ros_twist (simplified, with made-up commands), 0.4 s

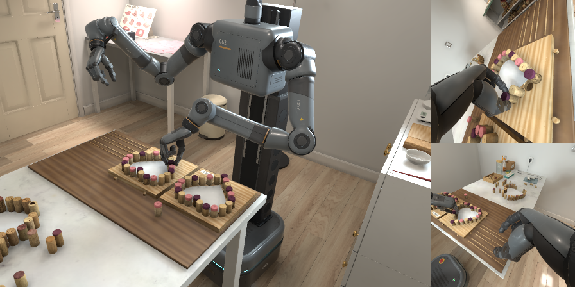R 439 -391 252, -26 43 -87, 94 34 -11, 21, tips 17 21 124, 26 73 125, 6 44 75, -13 40 67. L 459 10 62, 19 16 -97, -78 62 -5, 8, tips 16 -28 123, 25 -61 124, 6 -45 64, -14 -42 57. Base. Camera 1107 771 675, -67 -58 -47, -68 74 6

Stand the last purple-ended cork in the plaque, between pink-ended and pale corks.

right_twist: {linear: {x: 0.000, y: 0.000, z: 0.000}, angular: {x: 0.00, y: 0.00, z: 0.00}}
right_gripper: {position: 0.021}
right_thumb: {thumb_x: 0.000, thumb_y: 0.000, thumb_z: 0.000}
right_index: {index_x: 0.000, index_y: 0.000, index_z: 0.000}
right_middle: {middle_x: 0.000, middle_y: 0.000, middle_z: 0.000}
right_ring: {ring_x: 0.000, ring_y: 0.000, ring_z: 0.000}
left_twist: {linear: {x: 0.001, y: -0.001, z: -0.007}, angular: {x: 0.00, y: 0.00, z: 0.00}}
left_gripper: {position: 0.000}
left_thumb: {thumb_x: 0.000, thumb_y: 0.000, thumb_z: 0.000}
left_index: {index_x: 0.000, index_y: 0.000, index_z: 0.000}
left_middle: {middle_x: 0.000, middle_y: 0.000, middle_z: 0.000}
left_ring: {ring_x: 0.000, ring_y: 0.000, ring_z: 0.000}
cmd_vel: {linear: {x: 0.000, y: 0.000}, angular: {z: 0.000}}
